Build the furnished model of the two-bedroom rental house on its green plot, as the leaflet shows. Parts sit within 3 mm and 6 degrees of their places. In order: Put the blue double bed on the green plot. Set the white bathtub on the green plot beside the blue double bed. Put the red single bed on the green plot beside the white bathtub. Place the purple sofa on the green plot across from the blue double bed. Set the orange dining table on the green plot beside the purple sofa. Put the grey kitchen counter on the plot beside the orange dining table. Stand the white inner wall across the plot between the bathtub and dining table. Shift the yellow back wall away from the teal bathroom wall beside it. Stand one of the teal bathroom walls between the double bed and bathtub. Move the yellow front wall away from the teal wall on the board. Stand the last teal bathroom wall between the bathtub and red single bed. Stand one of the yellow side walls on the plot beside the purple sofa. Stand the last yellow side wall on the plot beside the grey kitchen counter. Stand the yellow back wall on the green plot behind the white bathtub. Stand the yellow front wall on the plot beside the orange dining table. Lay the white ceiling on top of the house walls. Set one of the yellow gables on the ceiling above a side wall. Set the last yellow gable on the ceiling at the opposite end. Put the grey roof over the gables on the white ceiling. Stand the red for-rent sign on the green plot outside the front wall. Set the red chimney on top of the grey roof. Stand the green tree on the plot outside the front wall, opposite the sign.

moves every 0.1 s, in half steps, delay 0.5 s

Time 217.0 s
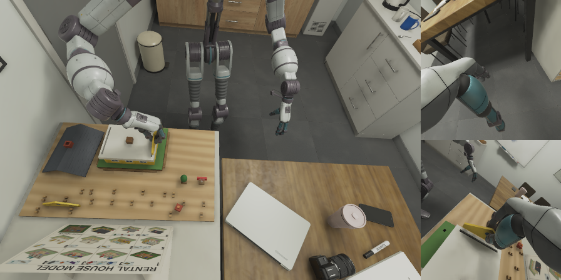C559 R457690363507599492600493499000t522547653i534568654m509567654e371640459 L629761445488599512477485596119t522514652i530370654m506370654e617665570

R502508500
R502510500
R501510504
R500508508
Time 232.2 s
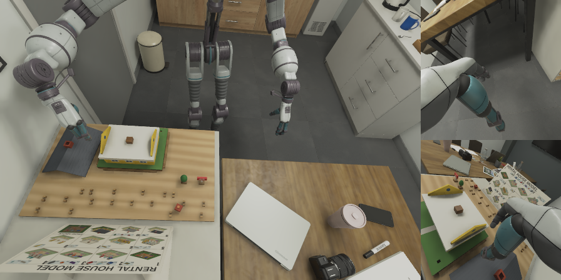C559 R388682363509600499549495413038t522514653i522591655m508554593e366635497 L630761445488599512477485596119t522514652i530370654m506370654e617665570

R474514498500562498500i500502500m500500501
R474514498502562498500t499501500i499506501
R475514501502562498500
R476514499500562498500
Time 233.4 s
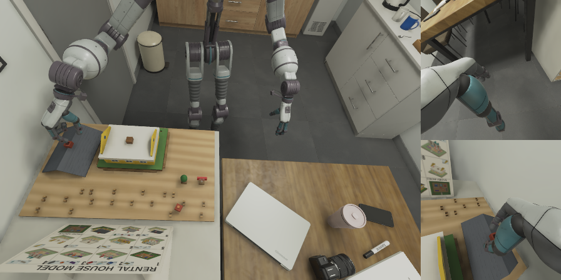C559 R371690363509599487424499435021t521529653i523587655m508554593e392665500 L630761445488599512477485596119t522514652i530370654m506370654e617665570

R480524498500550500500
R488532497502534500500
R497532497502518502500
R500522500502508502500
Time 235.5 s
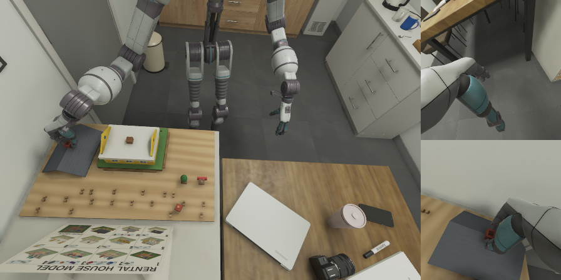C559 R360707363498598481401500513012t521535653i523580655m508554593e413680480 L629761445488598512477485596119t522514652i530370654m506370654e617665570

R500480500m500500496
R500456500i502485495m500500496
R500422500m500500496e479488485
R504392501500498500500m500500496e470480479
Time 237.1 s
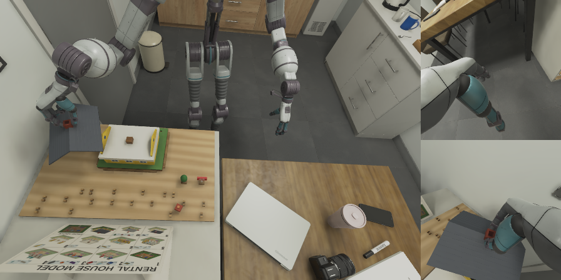C559 R380667364507598482406500465009t521536653i524576654m508555580e400673482 L630761445488598512477485596119t522514652i530370654m506370654e617665570

R584516502499440496500
R582526502501442496500
R578542501500444498500
R571556502498450498500
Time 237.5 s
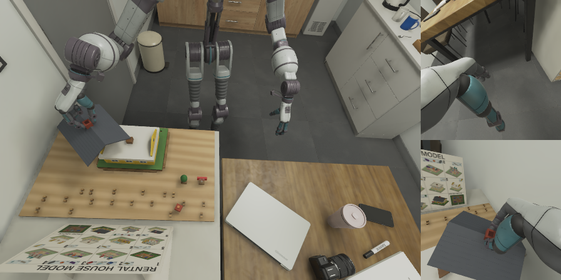C559 R400667365513598488433500425010t521536653i524576654m509556579e396669492 L629761445488598512477485596119t522514652i530370654m506370654e617665570

R551554501498464498500
R531540501500478498500
R512522501500490498500
R504508501
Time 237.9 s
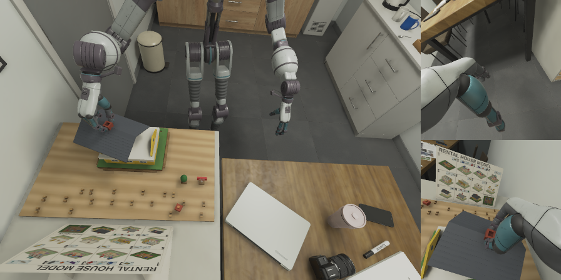C559 R416671365517598494465500406010t521536653i524576654m509556579e393667494 L630761445488599512477485596119t522514652i530370654m506370654e617665570

hold
hold
R500502498500502498500
R500506498
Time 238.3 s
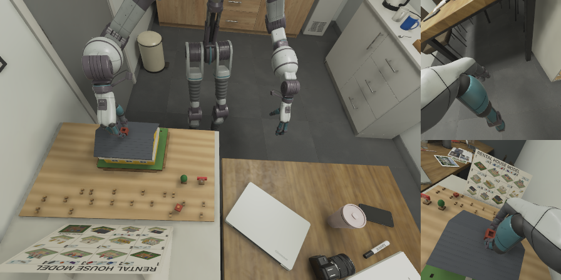C559 R427681366518598499492501400010t521536653i524576654m509556579e392665496 L630761445488598512477485596119t522514652i530370654m506370654e617665570

R500506498
R498506500
R498506500
R500508502
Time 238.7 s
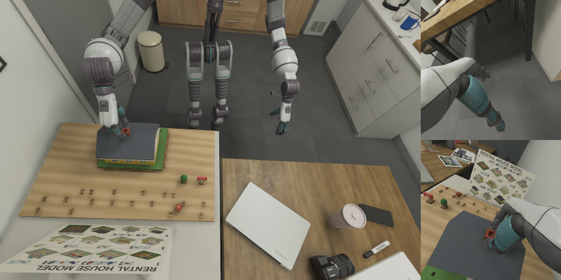C559 R427682366519598499493500400010t521536653i524576654m509556579e392665497 L630761445488599512477485596119t522514652i530370654m506370654e617665570

R502508500
R500508500
R500506500
hold
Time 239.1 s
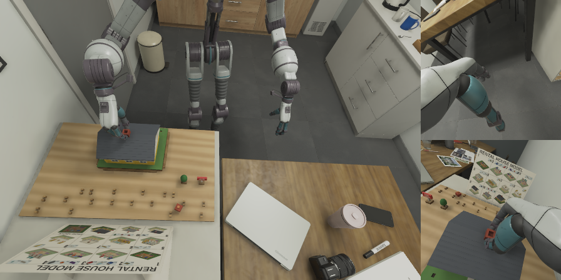C559 R428683365520598499493501400010t521536653i524576654m509556579e392666497 L630761445488598512477485596119t522514652i530370654m506370654e617665570

hold
Rt501508498i501493498
R500500500t500499500i500499500
Ri500501500
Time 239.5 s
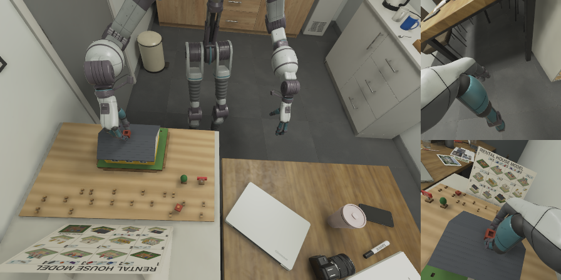C559 R427685365519598499493501400010t521536653i524576654m509556579e393666498 L630761445488598512477485596119t522514652i530370654m506370654e617665570

Rt500499500
R500498500
Rt500499500i500501500
Rt500495500i499505500m500500501
R500494500i499507500m500501504
R500480500t500497500i499505500m500500507
R500464498t501500500m500499505
R505436497502498500500m500497506
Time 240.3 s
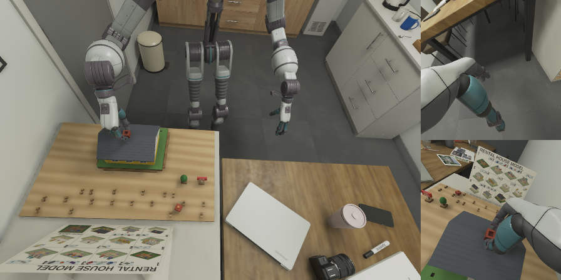C559 R427685365519598499493501400013t521534653i524579655m509556579e393666498 L630761445488598512477485596119t522514652i530370654m506370654e617665570

R512418494502494502500t500499500i500502500m500498505
R534438485501480504500t500495500i499505500m500499505
R561474473500466508500t500492500i499508500
R582508463500456510500t500492500i499508500m500501502
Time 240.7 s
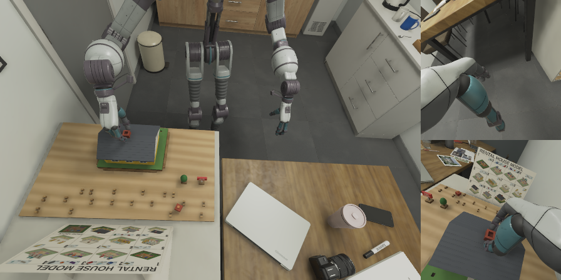C559 R427683366520598499493501400020t521529653i523585655m509556583e393666497 L630761445488598512477485596119t522514652i530370654m506370654e617665570

R596528456497448512500m500501502
R602540455495444511500
R602540455493444511500
R604542456492444510500e525504413
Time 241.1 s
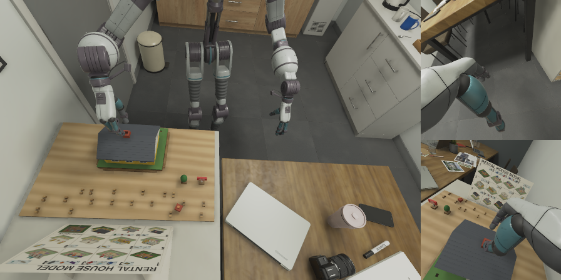C559 R431669364518598501499501400021t521528653i522588655m509553590e387662488 L630761445488599512477485596119t522514652i530370654m506370654e617665570

R604542456492444508500e538510414
R604544458490444508500e545514418
R602544457488442508500e550514421
R604548458488442506500
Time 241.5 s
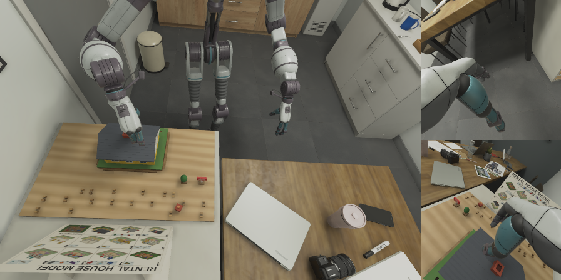C559 R450674355507600504535501406033t521521653i521596655m509554593e383657470 L630761445488599513477485596119t522514652i530370654m506370654e617665570

R604544456487444503500
R604546458487444503500
R599546459485444503500
R593548461485448501500
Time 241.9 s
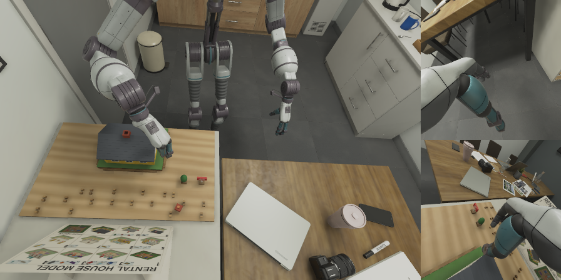C559 R474684345497600498573501431034t521521653i521596655m509554593e392658447 L630761445488598513477485596119t522514652i530370654m506370654e616665570

R579552466488456499500
R554548479492470498500
R527538490497484497500
R509520496
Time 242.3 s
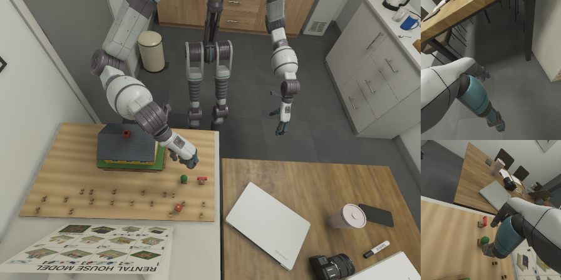C559 R493692336495599489593500462034t521521653i521596655m509554593e402660435 L629761445488598513477485596119t522514652i530370654m506370654e616665570

hold
hold
hold
R500510500
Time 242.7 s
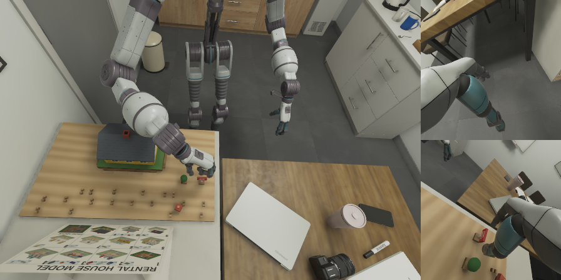C559 R510704329500598480600499494034t521521653i521596655m509554593e416662424 L630761445488598513477485596119t522514652i530370654m506370654e617665570

R500518500
R500524502
R500520500t500503500i500498500
R500516500t500506500i500495500
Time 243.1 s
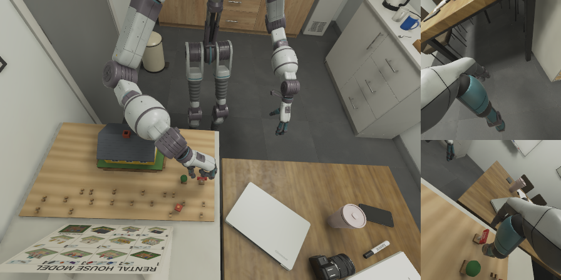C559 R511705328501598480600498496034t521521653i521596655m509554593e416663424 L629761445488599512477485596119t522514652i530370654m506370654e617665570

R500510500i500495500
R500506500t500504500i501494500
Rt500503500i501494500
Rt500503500i501494500
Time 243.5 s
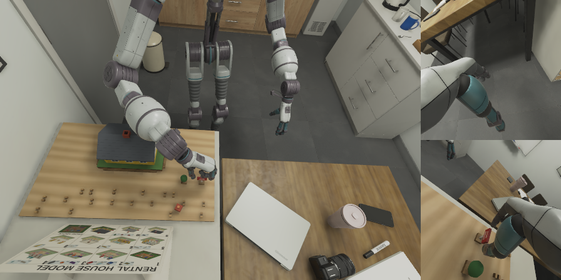C559 R511709329501598480600498495034t521521653i521596655m509554593e417664425 L630761445488598512477485596119t522514652i530370654m506370654e617665570

Rt500501500i500498500
Rt500506499i500493498m500500498
R500502500t501512498i501488497m500499496
Rt501513497i502487497
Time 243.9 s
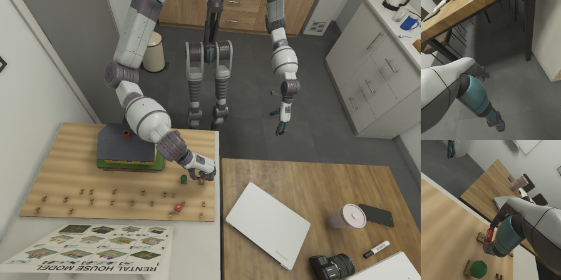C559 R511711329501598480600498495025t522526653i522590655m509554593e417664425 L630761445488599512477485596119t522514652i530370654m506370654e617665570

R500500500t501515497i502487497m500500496
R500488500m500500496
R500468500t501514498m500500496
R492442508m500500496
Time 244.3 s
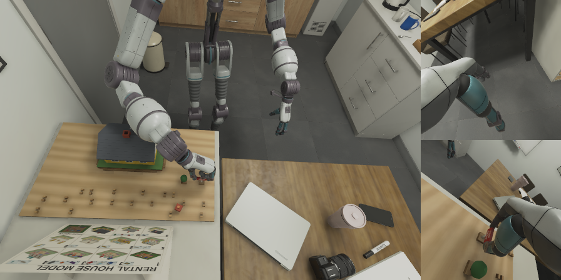C559 R511711329501598480600498495023t521527653i522587655m509554592e417664425 L630761445488598512477485596119t522514652i530370654m506370654e617665570

R480424524e468486507
R460428551501500494500m500500496
R436448578505500485500
R417464596509500477500
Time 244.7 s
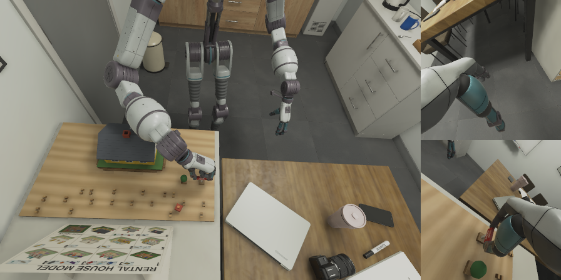C559 R511709329501598480600498495022t522528653i523587654m509553586e417664425 L630761445488598512477485596119t522514652i530370654m506370654e617665570

R412472601513500470500m500502498
R416474600510500474500e411476615
R422478593504502482500
R431478589498502491500
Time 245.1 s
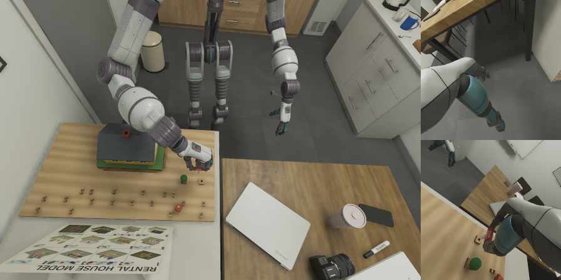C559 R503694338505598480600494495022t522528653i522587654m509554581e405660432 L630761445488598512477485596119t522514652i530370654m506370654e617665570

R436480586489502504500
R441482583485502513500e436444594
R442482583483500521500e468478606
R442484585480500526500e509520625
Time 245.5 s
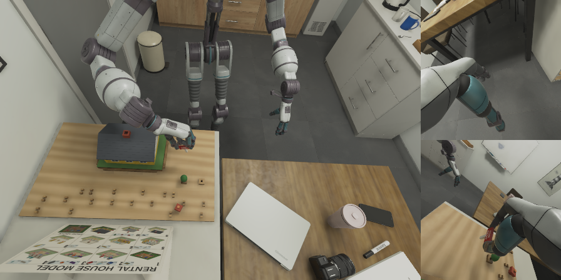C559 R486688359522596485597477494023t522528653i522587654m509555579e385655456 L629761445488599512477485596119t522514652i530370654m506370654e617665570

R440490587479502530500e536542641
R441512583484502525500e529522636
R447538572490502518500e509488617
R463576545e501480580
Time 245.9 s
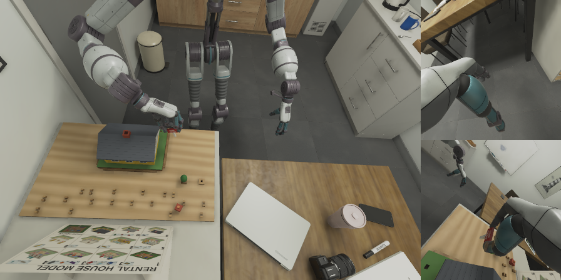C559 R474684375516596476598482494023t522528653i522587654m509555579e373646471 L629761445488598512477485596119t522514652i530370654m506370654e617665570

R484600519497500503500e513498544
R495596505
R500566502
R502530500
